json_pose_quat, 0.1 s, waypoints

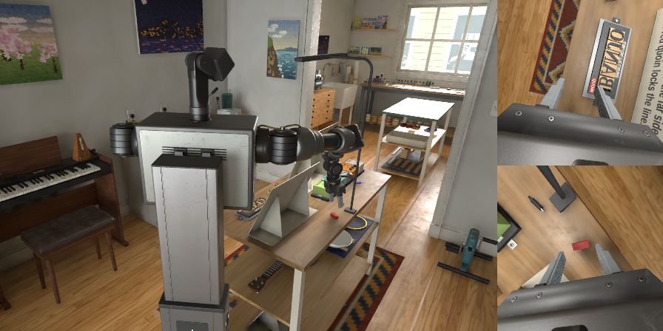R 564 -558 92, 12 -20 -97, -86 -51 0, 58. L 564 -35 101, 39 -24 -89, -51 -86 0, 58. Base. Camera -956 -242 893, 92 8 -38, 9 -100 1
{"right": {"position": [0.564, -0.558, 0.092], "rotation": [0.058, 0.862, -0.493, 0.100], "gripper": 0.058}, "left": {"position": [0.564, -0.035, 0.101], "rotation": [0.064, 0.937, -0.259, 0.226], "gripper": 0.058}, "base": [0.000, 0.000, 0.000]}

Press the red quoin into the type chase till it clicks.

{"right": {"position": [0.566, -0.557, 0.064], "rotation": [0.058, 0.862, -0.495, 0.097]}, "left": {"position": [0.579, 0.044, 0.117], "rotation": [0.062, 0.934, -0.276, 0.216]}}
